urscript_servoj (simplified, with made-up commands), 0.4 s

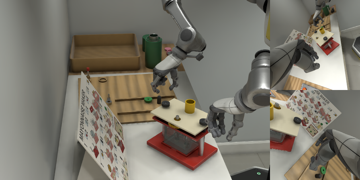R joints 80 52 -103 125 30 -70 109, 601 -108 137, 3 0 -100, 100 1 3, 28, tips 15 20 122, 17 81 124, 7 47 80, -11 44 71. L joints 49 64 -28 90 104 -83 -47, 654 359 248, 0 0 -100, -22 98 0, 14, tips 16 -35 134, 25 -66 135, 6 -66 135, -11 -66 131. Torso joints 819. Base. Camera 1283 1121 925, -36 -80 -49, -91 41 0
right: servoj([1.4046, 0.9099, -1.7961, 2.1762, 0.5322, -1.2227, 1.9068])
right: rq_move(187)
right: set_thumb([0.015, 0.020, 0.122])
right: set_index([0.017, 0.081, 0.124])
right: set_middle([0.007, 0.047, 0.080])
right: set_ring([-0.011, 0.044, 0.071])
left: servoj([0.8564, 1.1149, -0.4940, 1.5740, 1.8176, -1.4529, -0.8118])
left: rq_move(220)
left: set_thumb([0.016, -0.035, 0.134])
left: set_index([0.025, -0.066, 0.135])
left: set_middle([0.006, -0.066, 0.135])
left: set_ring([-0.011, -0.066, 0.131])
set_torso([0.819])
set_base([0.000, 0.000, 0.0000])

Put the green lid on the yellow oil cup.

right: servoj([1.2901, 1.0398, -1.8282, 2.1492, 0.4441, -1.2070, 1.9914])
right: rq_move(186)
right: set_thumb([0.014, 0.020, 0.122])
left: servoj([0.8602, 1.1154, -0.4920, 1.5726, 1.8187, -1.4576, -0.8097])
left: set_thumb([0.016, -0.036, 0.134])
set_torso([0.817])
set_base([0.000, 0.000, -0.0003])
